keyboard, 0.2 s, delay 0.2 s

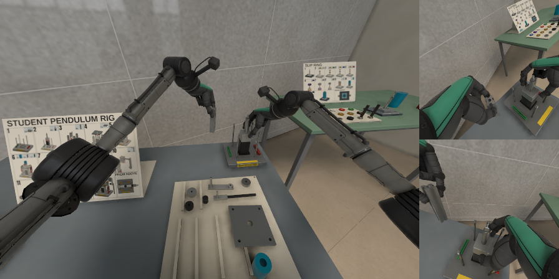R 157 312 510, -44 90 -1, -3 0 100, 50, tips 15 14 124, 24 79 125, 6 79 126, -10 42 58, -22 41 52. L 7 232 526, 30 95 -7, -26 2 -97, 7, tips 15 -31 124, 16 -60 125, 7 -45 62, -11 -43 56, -22 -42 51. Base. Head 6 21. Camera 1211, -1 57 82, 100 3 0

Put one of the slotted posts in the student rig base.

R> d26 r11 w7 e1 l4 z9 middle 0 -1 0 ring 0 0 1 L> d32 r17 w7 k1 q7 l2 x7
